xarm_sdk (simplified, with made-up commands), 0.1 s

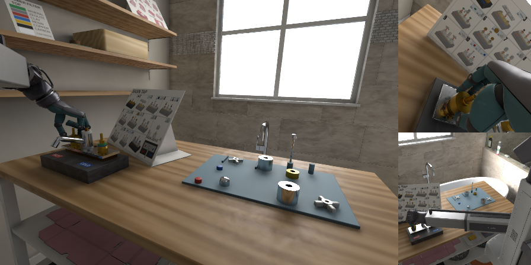R 528 594 94, 1 1 -100, 99 -16 1, 28, tips 10 25 121, 26 67 123, 5 69 123, -8 29 64, -17 31 57. Base. Camera 201 -141 273, 83 52 -22, 54 -84 3
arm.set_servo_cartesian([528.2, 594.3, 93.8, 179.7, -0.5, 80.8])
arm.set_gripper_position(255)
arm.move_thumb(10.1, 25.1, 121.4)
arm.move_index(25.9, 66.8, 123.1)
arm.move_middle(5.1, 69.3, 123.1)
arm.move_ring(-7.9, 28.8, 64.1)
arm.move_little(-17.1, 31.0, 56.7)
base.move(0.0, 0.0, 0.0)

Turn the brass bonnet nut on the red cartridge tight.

arm.set_servo_cartesian([528.1, 593.3, 94.6, 179.9, -0.1, 65.8])
arm.set_gripper_position(114)
arm.move_thumb(25.6, 62.2, 104.3)
arm.move_index(20.8, 45.5, 116.1)
arm.move_middle(5.0, 48.7, 114.2)
arm.move_ring(-8.6, 29.3, 63.2)
arm.move_little(-16.4, 31.1, 57.4)
base.move(0.2, 0.1, 0.0)
